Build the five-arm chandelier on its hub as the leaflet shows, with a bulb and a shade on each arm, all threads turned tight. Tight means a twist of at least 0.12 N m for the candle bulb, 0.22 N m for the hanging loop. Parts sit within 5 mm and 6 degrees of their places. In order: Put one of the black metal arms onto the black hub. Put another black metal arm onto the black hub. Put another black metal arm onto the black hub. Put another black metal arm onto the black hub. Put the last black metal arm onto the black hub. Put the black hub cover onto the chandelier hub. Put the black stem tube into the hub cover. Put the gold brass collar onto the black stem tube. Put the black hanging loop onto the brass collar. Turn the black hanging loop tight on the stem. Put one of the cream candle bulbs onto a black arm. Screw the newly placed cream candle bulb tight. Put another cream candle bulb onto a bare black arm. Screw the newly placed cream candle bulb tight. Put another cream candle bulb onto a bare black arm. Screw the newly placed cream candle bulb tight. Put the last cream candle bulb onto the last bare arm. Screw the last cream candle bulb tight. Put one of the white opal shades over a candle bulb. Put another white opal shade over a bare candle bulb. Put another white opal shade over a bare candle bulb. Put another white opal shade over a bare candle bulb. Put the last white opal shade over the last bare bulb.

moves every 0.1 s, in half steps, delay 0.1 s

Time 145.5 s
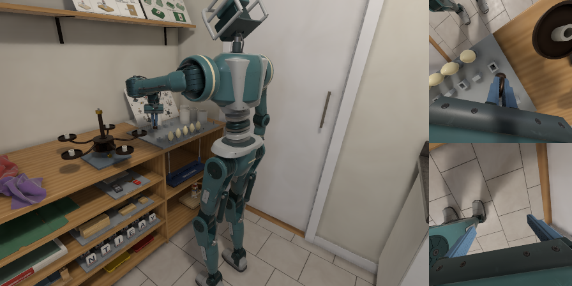C524 R568738589500600500567500574110e576608590 L408621584500600501405500470008e409550509

L426418428498400499500
L427418427498398499500
L426418428498398499500
L425418426498398499500
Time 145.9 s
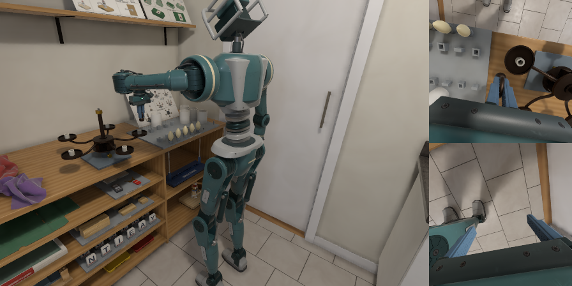C524 R568738589500600500567500574110e576608590 L393604569500600501450501413008e404543493

L424420427498400499500
L426418428498400499500
L426418428498398499500
L426420428498398499500
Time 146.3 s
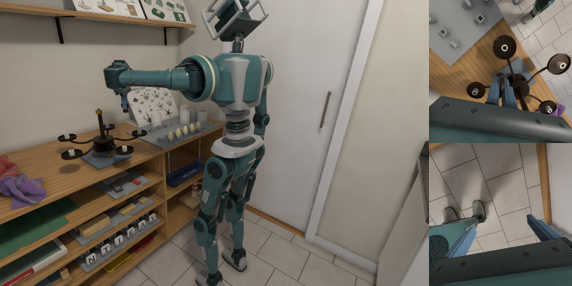C524 R568738589500600500567500574110e576608590 L377587553500600500522500402008e403536482

L429428430498400499500
L435440437500404500500
L451466454499420502500
L470494470497440501500
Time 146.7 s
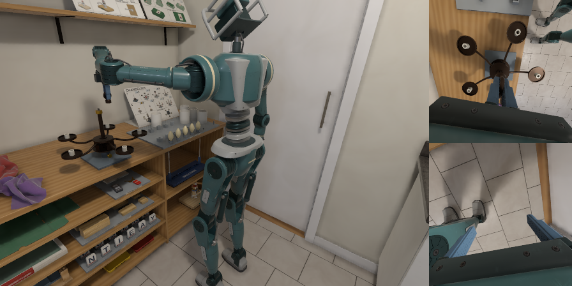C524 R568738589500600500567500574110e576608590 L363572539500600501581500442008e403531477

L488516488498468499500
L495524496500488500500
L500520500
L499510502
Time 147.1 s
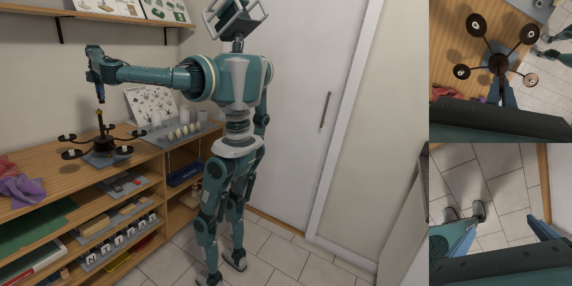C524 R568738589500600500567500574110e576608590 L360576536500600500591500460008e403533477

hold
L502500501
hold
hold
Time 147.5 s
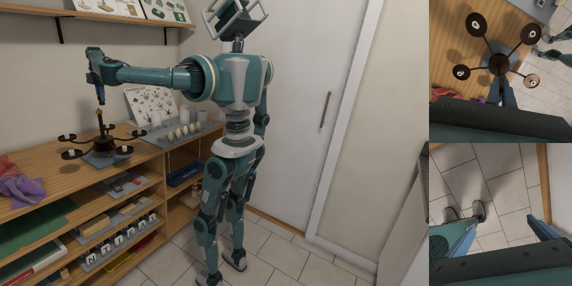C524 R568738589500600500567500574110e576608590 L360576536500600500591500459008e403533477

hold
hold
L500500500
L499500502
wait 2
L502500501
hold
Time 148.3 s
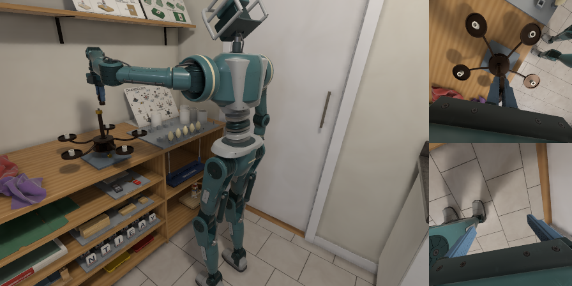C524 R568738589500600500567500574110e576608590 L360576537500600500591500459008e403533477

L496502494
L491506482e502494487
L486508473
L487508472
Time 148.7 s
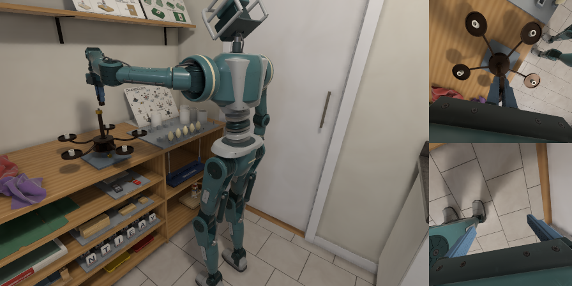C524 R568738589500600500567500574110e576608590 L359577534500600500591500459008e403532475

L491508478500502500500
L495504488
hold
hold
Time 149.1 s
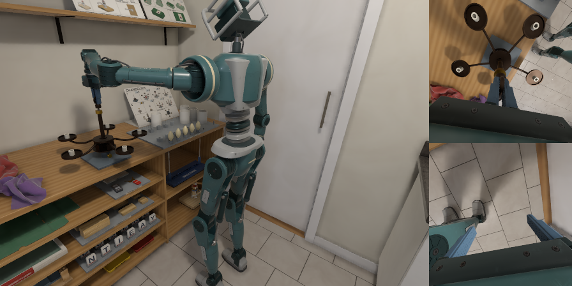C524 R568738589500600500567500574110e576608590 L357579531500600500591500458008e403533473

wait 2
L499500502
L499504502
L499508502
L500512500
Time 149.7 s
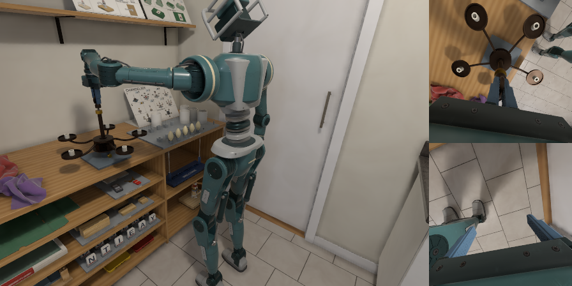C524 R568738589500600500567500574110e576608590 L357579531500600500591500458008e403533473

L502512501
L499500502
hold
L499488502
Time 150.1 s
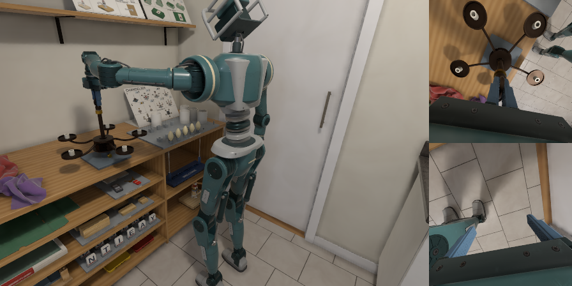C524 R568738589500600500567500574110e576608590 L357581531500600499591500458008e403533473

hold
hold
hold
L499500502
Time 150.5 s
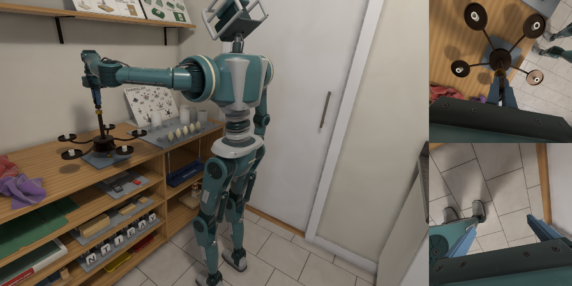C524 R568738589500600500567500574110e576608590 L357579531500600500591500458008e403533473

L498500504
L497500505
L499502502
L504502495
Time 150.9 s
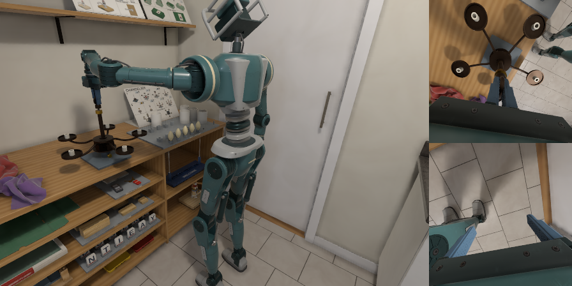C524 R568738589500600500567500574110e576608590 L357579532500600500591500458008e403533474

L506502492
L501502494
L494502499
L497502505
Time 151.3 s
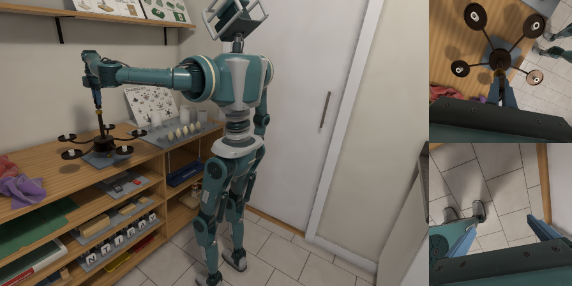C524 R568738589500600500567500574110e576608590 L357580530500600500591500458008e403533473

L505500509
L504500506
L501500503502500501500
L499502502
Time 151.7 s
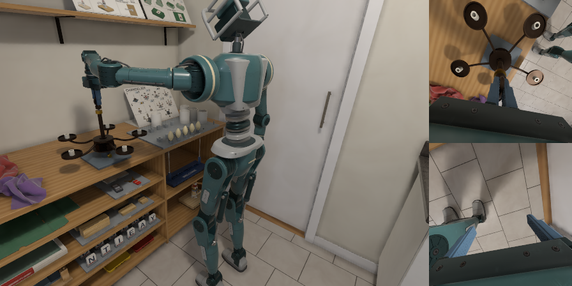C524 R568738589500600500567500574110e576608590 L357580531500600499591500459008e403533473

L499506502
L499510502
L500510504
hold
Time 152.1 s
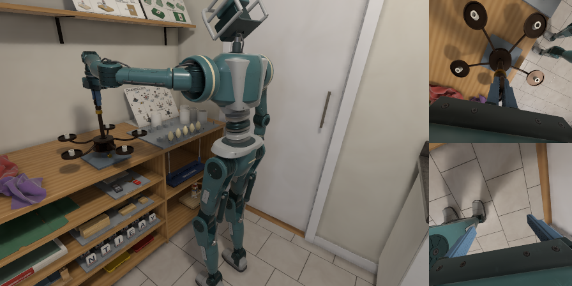C524 R568738589500600500567500574110e576608590 L357581531500600500591500459008e403534473

hold
L500506504502546501500
L500506504502592501500
L500506504502614501500
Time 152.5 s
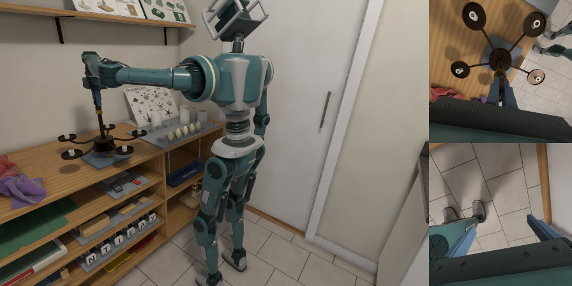C524 R568738589500600500567500574110e576608590 L357581531499600500580500440008e403534473

L498506504502616501500
L498506504500616500500
L498506504502616501500
L497506505502616501500
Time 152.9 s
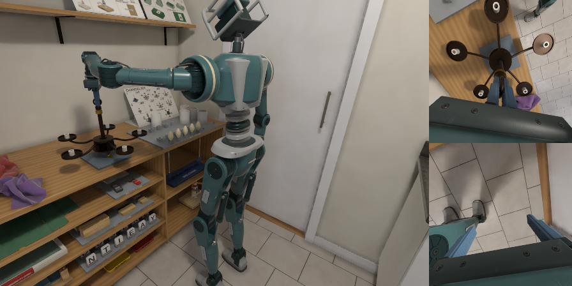C524 R568738589500600500567500574110e576608590 L358581530500600500510500401008e403534473

L499506506502616501500
L499506506502616501500
L499506506502616501500e500496500
L499506506502616501500
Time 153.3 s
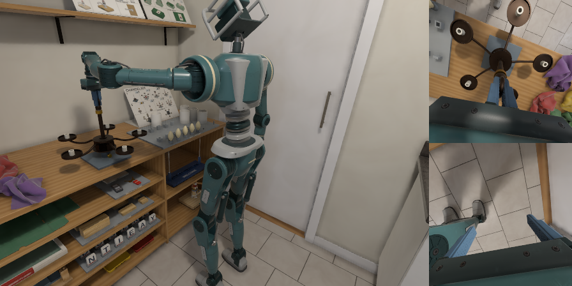C524 R568738589500600500567500574110e576608590 L357581530500600500433499426008e403534473

L499506506502616501500
L498506508502616501500
L500506509502616501500
L500506509502616501500
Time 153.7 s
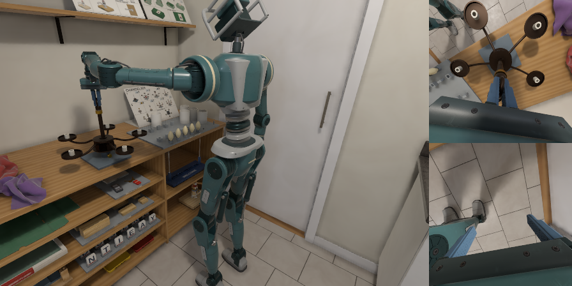C524 R568738589500600500567500574110e576608590 L357581530500600499400500499008e403534473

L501506507502616501500
L501506507502616501500
L503506508502616501500
L503506508503614499500
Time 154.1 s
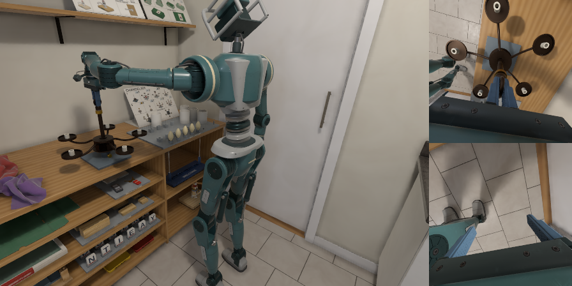C524 R568738589500600500567500574110e576608590 L357581530499600500432500574008e403534473

L503506508500616500500e499498502
L504506506500616500500
L504506506500618500500
L504506506500616500500
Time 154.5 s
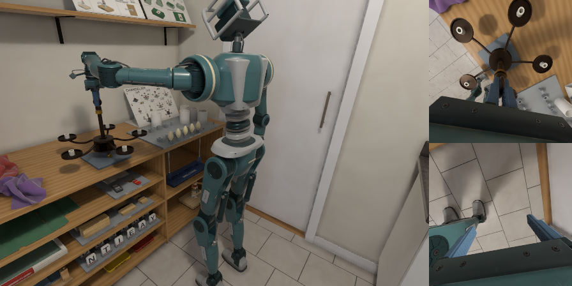C524 R568738589500600500567500574110e575608590 L357581530499600500509500600008e403534473

L504506506500608500539
L502506505500570500500
L503506504500528500500
hold
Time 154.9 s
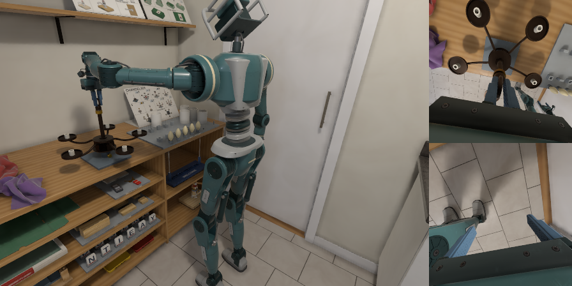C524 R568738589500600500567500574110e575608590 L358581532500600500565501576022e403534473

hold
L495506496
hold
hold
